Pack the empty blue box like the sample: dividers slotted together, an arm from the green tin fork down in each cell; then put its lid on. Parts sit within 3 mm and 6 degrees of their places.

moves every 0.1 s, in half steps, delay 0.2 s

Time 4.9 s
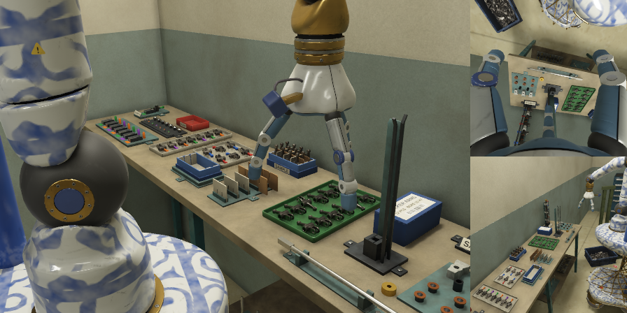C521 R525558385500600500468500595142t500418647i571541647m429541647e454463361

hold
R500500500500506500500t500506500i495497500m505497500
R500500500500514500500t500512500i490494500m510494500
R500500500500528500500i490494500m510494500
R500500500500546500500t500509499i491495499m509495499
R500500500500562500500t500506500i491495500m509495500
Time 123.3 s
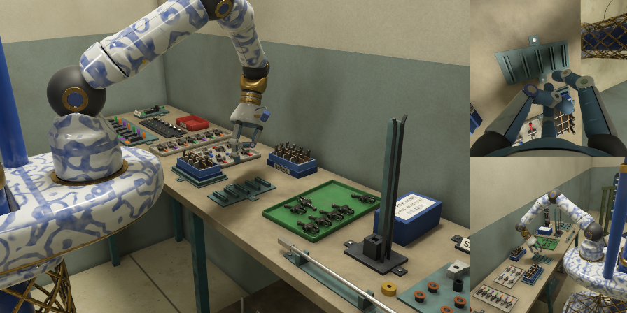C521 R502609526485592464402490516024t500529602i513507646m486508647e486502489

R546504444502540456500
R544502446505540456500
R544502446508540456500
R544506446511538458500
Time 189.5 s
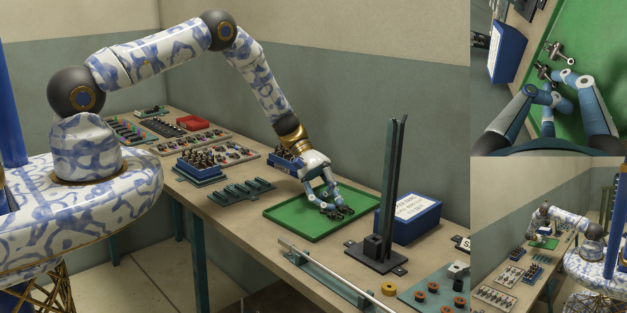C521 R559628494545564437463577552021t500529602i513505645m487504645e488523508

Ri500509504m499510504
Rt500500499i490501499m510502500
Rt500499498i483494491m517495491
Ri485495490m515495490
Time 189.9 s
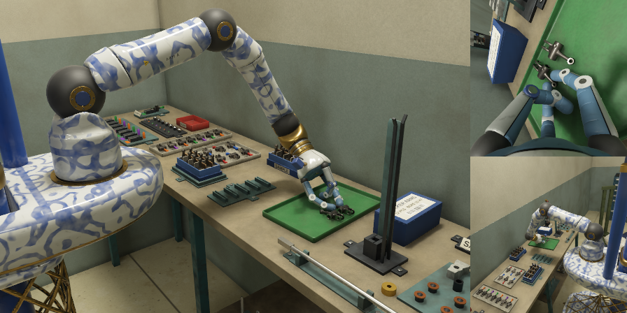C521 R558628494545564438463577552020t500528602i512505647m488505647e488523508

Ri489498493m510499493
Ri489501495m510502495
Rt500501501
Ri490501496
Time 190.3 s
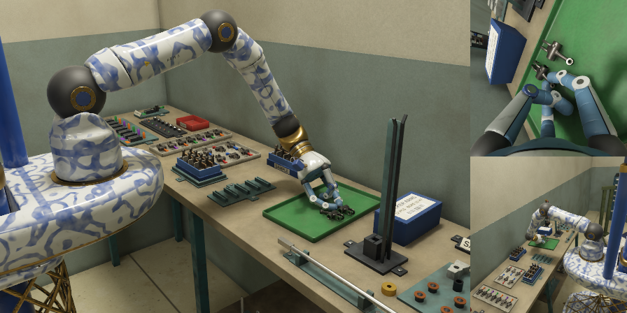C521 R559629494544564437463577552013t500527600i508502644m492502643e488524508

hold
hold
hold
hold
hold
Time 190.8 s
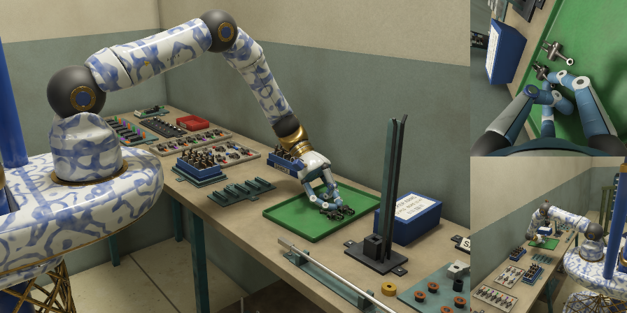C521 R559629494544564437463577552014t500528601i508502644m492502643e488524508

R500484500
R500464500
R496444504499500504500
R486434512498498511500e489448479
R469438528496492526500
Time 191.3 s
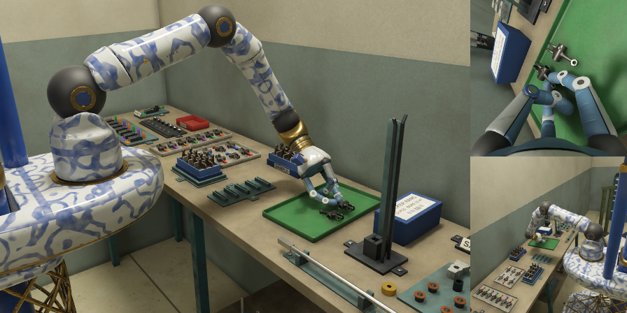C521 R558622494544565437462576552015t500529601i508504644m492504644e487518507

R448450545493486540500
R435468557491482551500
R429480560491482557500
R426484563496480558500
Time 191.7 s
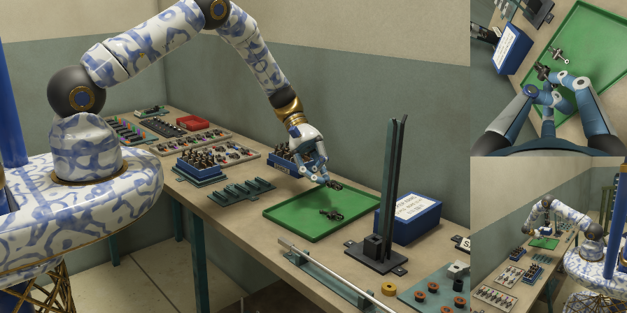C521 R548612503532571438439566544015t500528601i508504644m492504644e484509504

R425486564497478560500
R425486564501478558500
R425486564504478558500
R426486563507476558500
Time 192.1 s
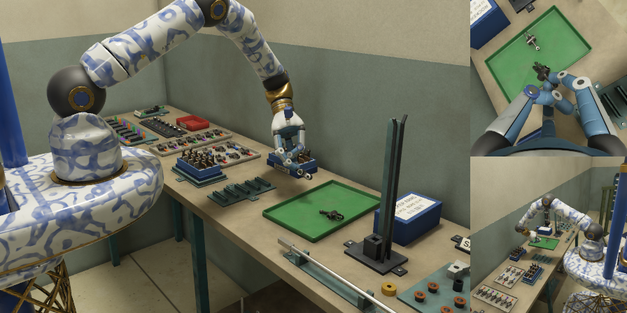C521 R531609516510579439411535530015t500529601i508504644m492504644e484509504

R426486563510476558500
R426488563513476557500
R425488561515476557500
R425486561518476554500e513528501
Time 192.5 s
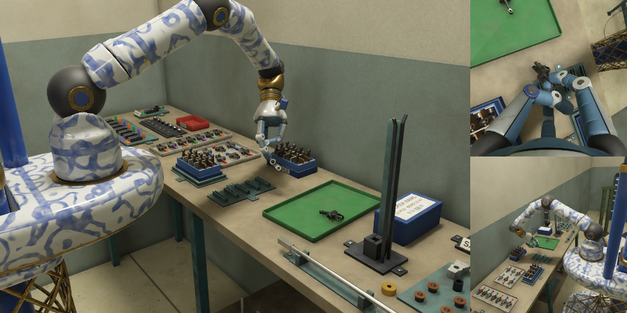C521 R515606529488582444401495514015t500529601i508504644m492504644e485512505

R425486564522476553500
R425488561525476553500
R425488561526478551500
R425488561531478550500
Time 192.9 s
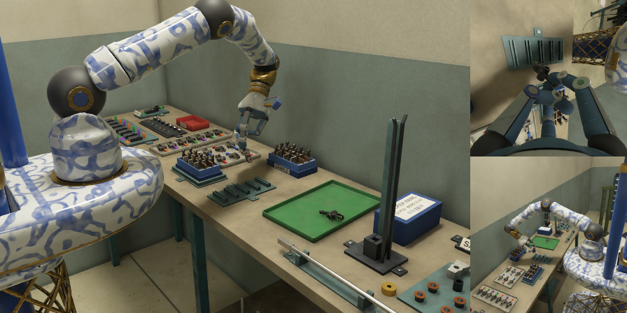C521 R499603542466581451410457492015t500528601i508504644m492504644e487517506

R424488563533478549500
R425488561535478548500
R429490560536482544500
R440502551530486538500
